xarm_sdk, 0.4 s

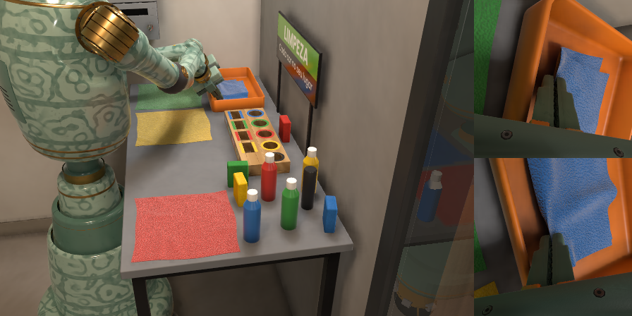R 572 119 31, 57 7 -82, 79 -34 51, 2. L 644 268 26, 58 19 -79, 79 -35 50, 2. Base. Camera -298 -1272 763, 48 70 -52, 82 -57 0
right.set_servo_cartesian([572.2, 118.8, 31.5, 148.0, -14.3, 75.1])
right.set_gripper_position(16)
left.set_servo_cartesian([643.9, 268.4, 26.5, 147.7, -21.1, 78.7])
left.set_gripper_position(16)
base.move(0.0, 0.0, 0.0)

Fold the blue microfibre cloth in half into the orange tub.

right.set_servo_cartesian([572.0, 120.0, 33.6, 147.5, -14.4, 75.2])
right.set_gripper_position(186)
left.set_servo_cartesian([643.2, 268.8, 27.9, 147.5, -21.1, 79.1])
left.set_gripper_position(186)
base.move(0.1, 0.0, 0.0)
